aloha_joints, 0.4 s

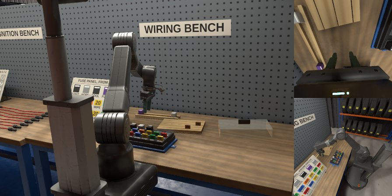R joints -20 56 57 9 64 -76, 680 195 101, -1 15 -99, -100 -5 0, 40. Torso joints 541. Base. Camera -820 -650 659, 84 47 -27, 47 -88 -6
[-0.355, 0.983, 0.996, 0.159, 1.120, -1.333, 0.36, 0.541, 0.000, 0.000, 0.000]

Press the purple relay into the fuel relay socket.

[-0.342, 1.189, 0.568, 0.333, 1.300, -1.375, 0.39, 0.541, 0.000, 0.000, 0.000]
